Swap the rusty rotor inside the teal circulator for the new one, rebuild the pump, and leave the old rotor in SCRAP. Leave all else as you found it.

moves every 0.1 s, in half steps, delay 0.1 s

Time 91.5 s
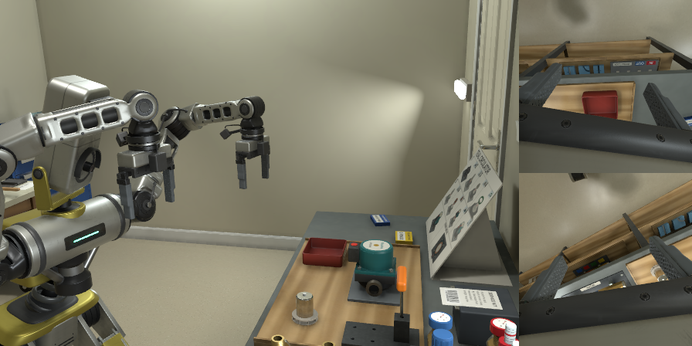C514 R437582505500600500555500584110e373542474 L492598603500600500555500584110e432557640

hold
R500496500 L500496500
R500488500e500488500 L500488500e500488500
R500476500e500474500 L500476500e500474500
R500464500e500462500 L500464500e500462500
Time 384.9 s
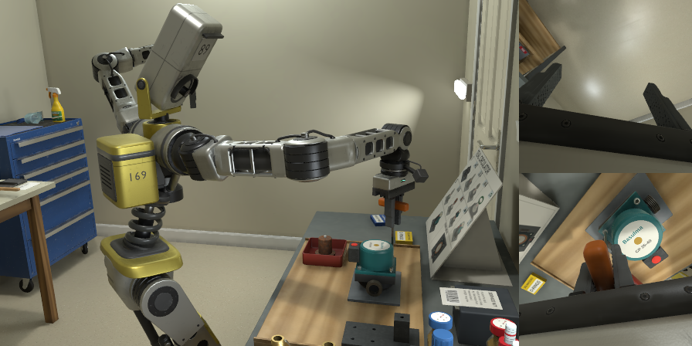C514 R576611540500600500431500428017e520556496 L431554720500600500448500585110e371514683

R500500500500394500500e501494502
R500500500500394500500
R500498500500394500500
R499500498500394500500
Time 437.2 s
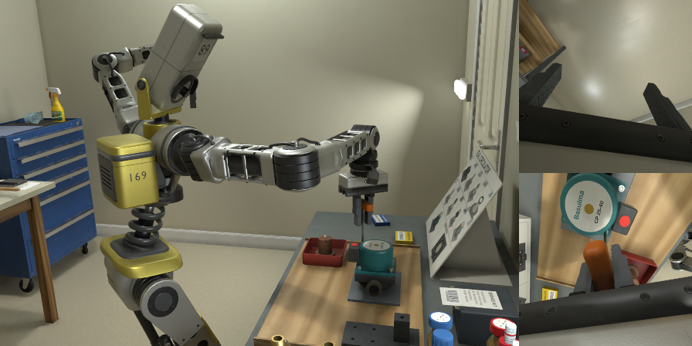C514 R559611546500600500407500464017e514558489 L431554720500600500448500585110e371514683

R500500500500396500500
R500500500500394500500
R500500500500394500500
R499500498500394500500
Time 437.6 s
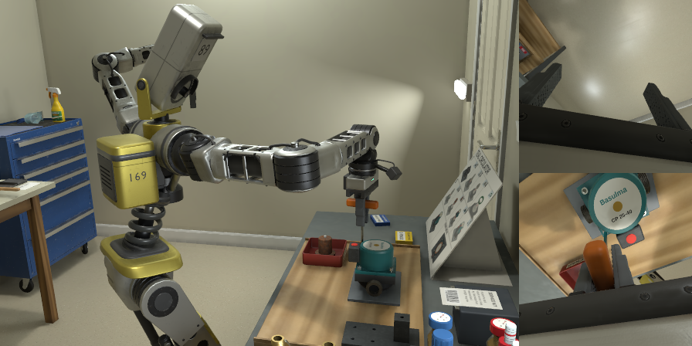C514 R559611546500600500458500409017e514559489 L431554720500600500448500585110e371514683

R501500497502394499500e495494498
R500500500502396499500
R500498500500396500500
R500500500498394501500
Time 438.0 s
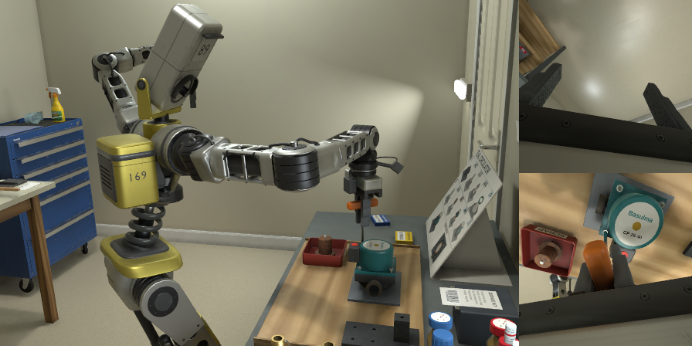C514 R559611546500600500534500406017e514558489 L431554720500600500448500585110e371514683

R502500499500394500500
R502500499500394500500
R502500499500394500500
R500500500500394500500
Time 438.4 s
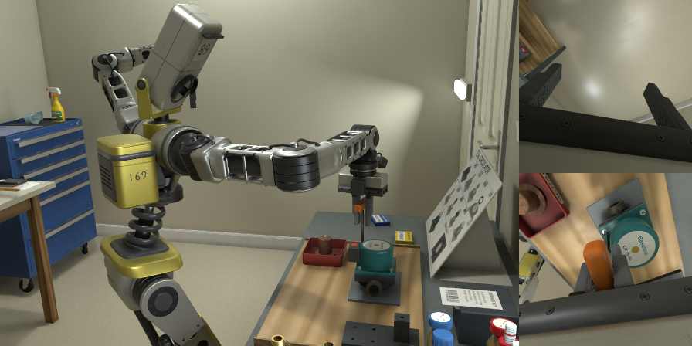C514 R559611545500600500590500456017e514559489 L431554720500600500448500585110e371514683

R500500500500396500500
R500498500500396500500
R500500500501394502500e498494501
R503500501501394502500
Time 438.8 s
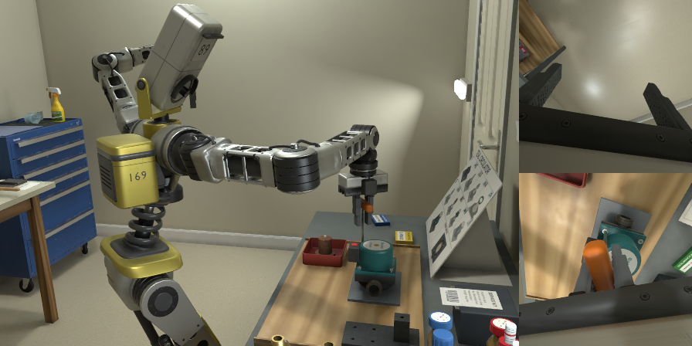C514 R559611545500600500595500531017e514560489 L431554720500600500448500585110e371514683

R503498501500394500500
R500500500500394500500
R498500501500396500500
R498502501500400500500
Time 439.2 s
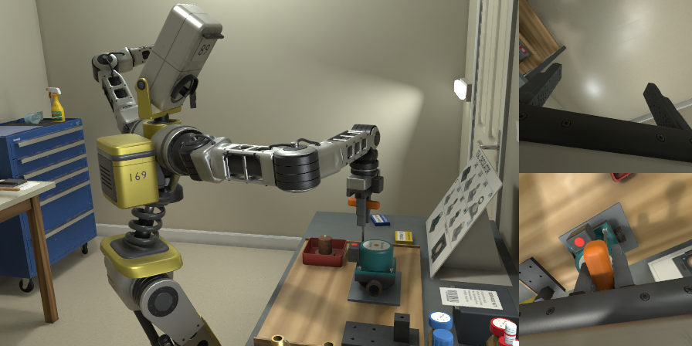C514 R559611546500600500545500589017e514559489 L431554720500600500448500585110e371514683

R501508502500422500500
R500514500500448500500
R500510500500474500500
hold
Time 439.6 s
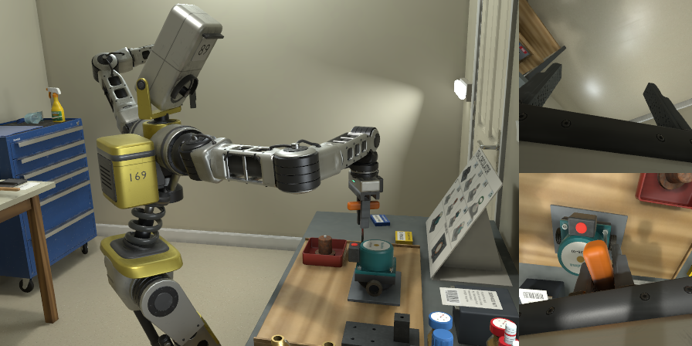C514 R559612546500600500493500600017e514560489 L431554720500600500448500585110e371514683

hold
R500502500500544500500
R500502500500586500500
R500502500500606500500e498494501
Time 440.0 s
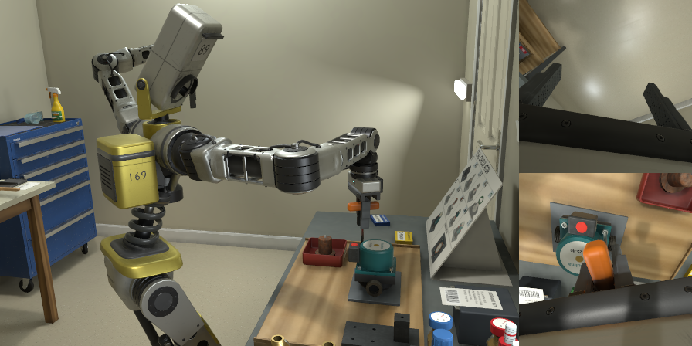C514 R559613546500600500489500599017e514560489 L431554720500600500448500585110e371514683

R502502499500608500500
R500502500500608500500
R499502498500606500500
R499502498499606498500
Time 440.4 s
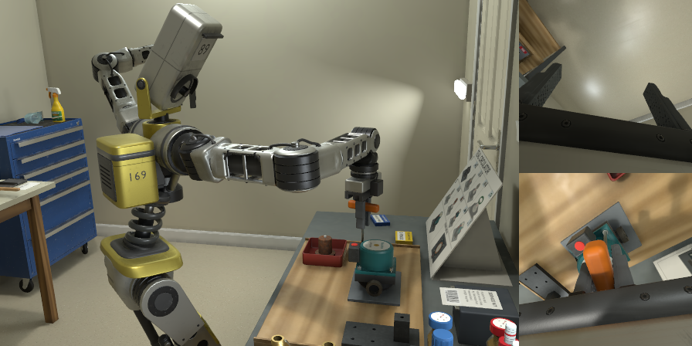C514 R559613546499600500568501573017e514559490 L431554720500600500448500585110e371514683

R500502500499606498500
R500502500500608500500
R500502500500608500500
R500502500500606500500e498496501
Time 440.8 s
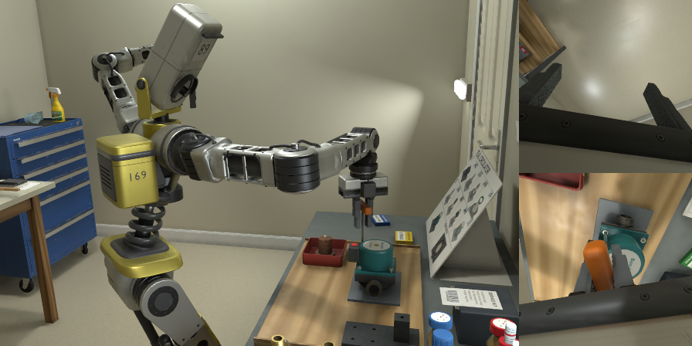C514 R559613546500600500600500504017e514560489 L431554720500600500448500585110e371514683

R500502500499606498500
R500502500499606498500
R500502500499606498500
R500502500502606499500
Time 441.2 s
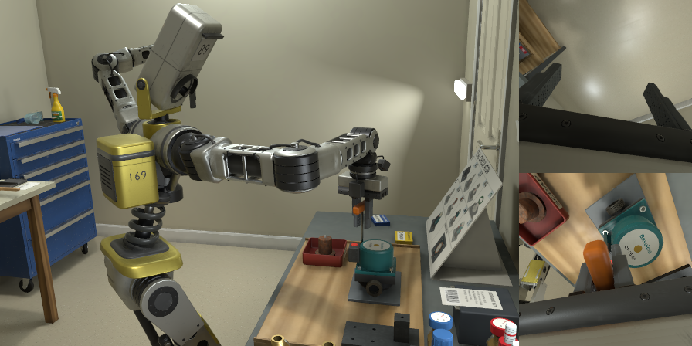C514 R559613546500600500574500433017e514559489 L431554720500600500448500585110e371514683

R500502500500606500500
R500502500500606500500
R500502500500608500500e499494503
R500502500499608498500
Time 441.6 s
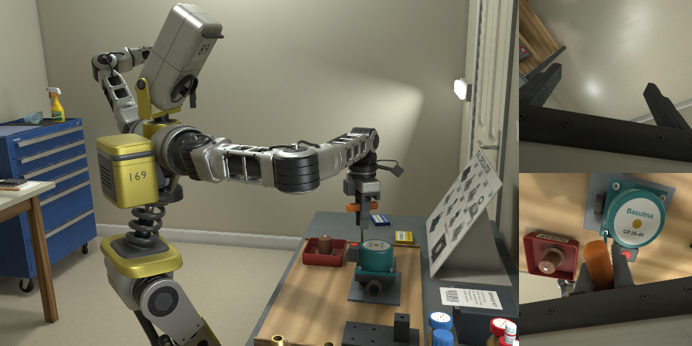C514 R559613546500600500505500400017e514560489 L431554720500600500448500585110e371514683

R501502502500606500500
R503502501500606500500
R502502499500606500500
R502502499500606500500
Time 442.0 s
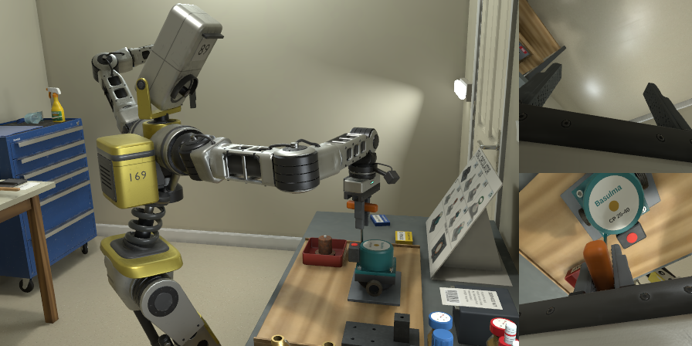C514 R559613546500600500441500420017e514559489 L431554720500600500448500585110e371514683

R502502499500608500500
R503502501498608501500
R503502501498602501500e502494504
R500502500499566498500
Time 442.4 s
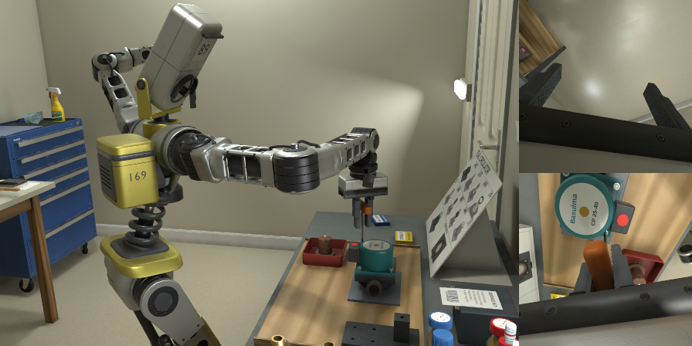C514 R559613546500600501401500484017e514560489 L431554720500600500448500585110e371514683

R500502500499528498500
hold
hold
R500502500500486500500
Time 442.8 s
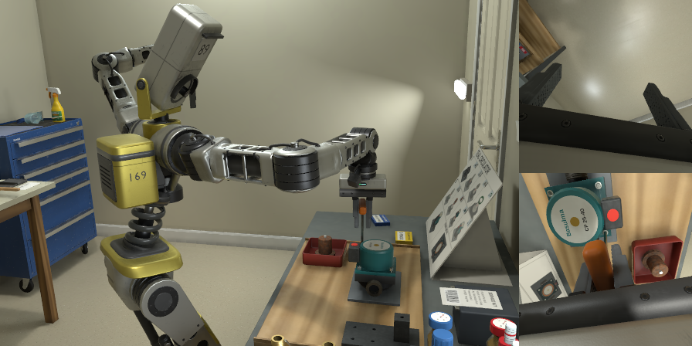C514 R559613546500600500402500521017e514559489 L431554720500600500448500585110e371514683

R500502500500470500500
R500494500498476501500
R500486500498484501500
R500478500500464500500
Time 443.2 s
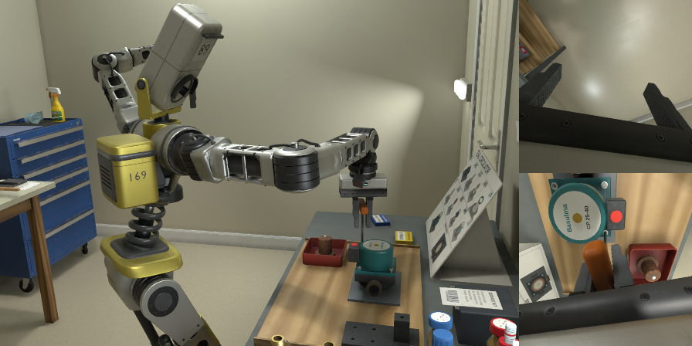C514 R559613546500600500400500508017e514559489 L431554720500600500448500585110e371514683

R500474500500432500500
R500466500500404500500
R500460500500388500500
R499456498500382500500
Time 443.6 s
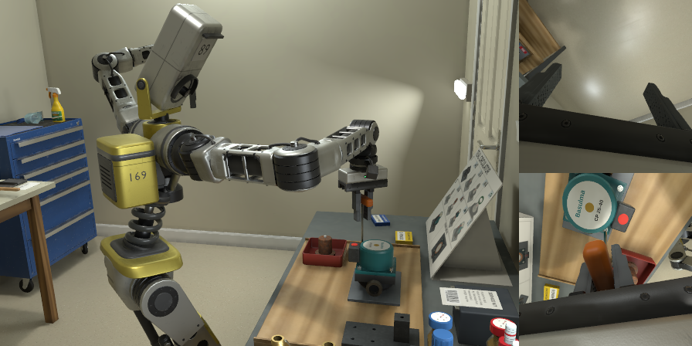C514 R559607546500600500407500464017e514558490 L431554720500600500448500585110e371514683

R502456495500382500500e498486501
R507462486500382500500
R513470475500380500500
R516482467500380500500
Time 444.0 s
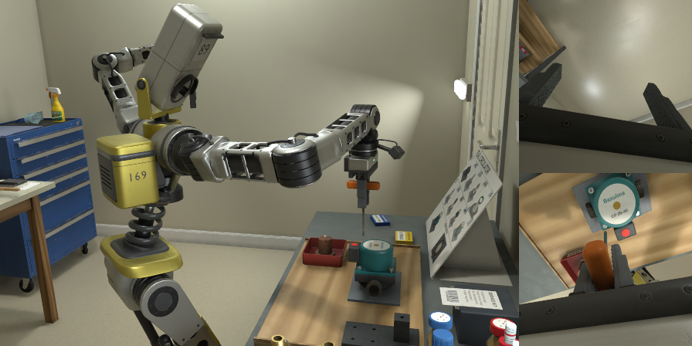C514 R559598544500600500467500406017e514556490 L431554720500600500448500585110e371514683

R521492463500380500500
R520498461500380500500
R522500460500380500500
R522500460500380500500
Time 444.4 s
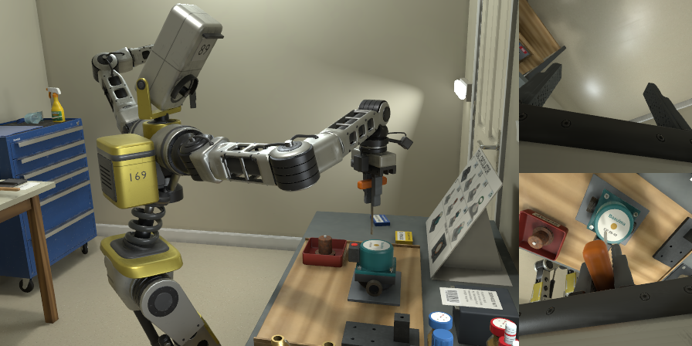C514 R563596537500600500552500415017e513558488 L431554720500600500448500585110e371514683

R522500460500380500500
R522502460499380498500
R520504461499380498500
R518514466500380500500
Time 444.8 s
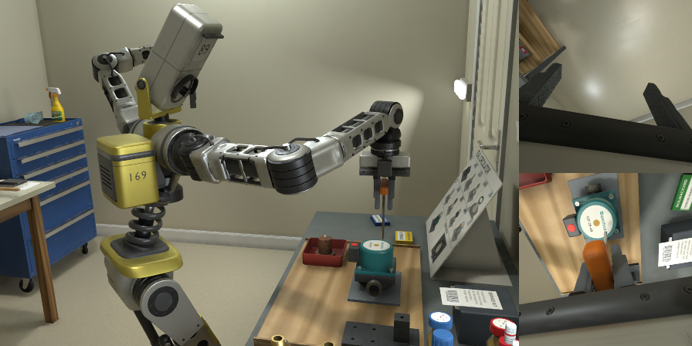C514 R567596529500600500597500474017e512559487 L431554720500600500448500585110e371514683

R515526474500380500500
R509536485500380500500
R504540494500380500500e494500496
R502540499500380500500
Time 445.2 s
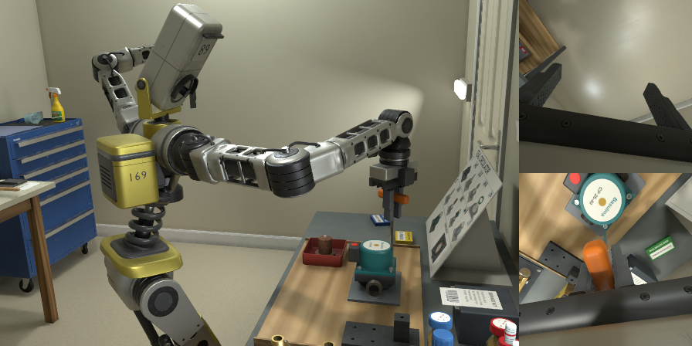C514 R571601523500600500575500567017e511560486 L431554720500600500448500585110e371514683

R501538502499384498500
R500528500500400500500
R500516500500422500500
R500508500500456500500
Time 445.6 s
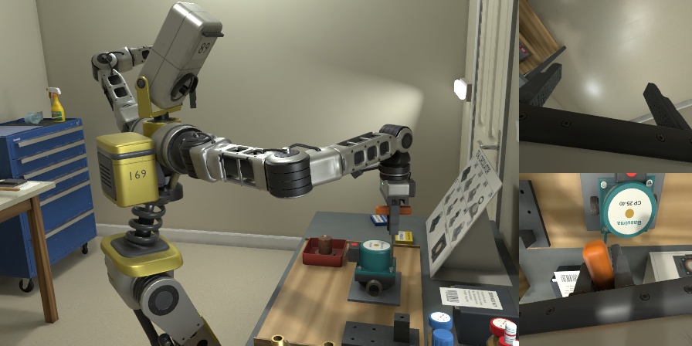C514 R571609523500600500502500600017e510561485 L431554720500600500448500585110e371514683

R500502500500484500500
hold
hold
R500504500
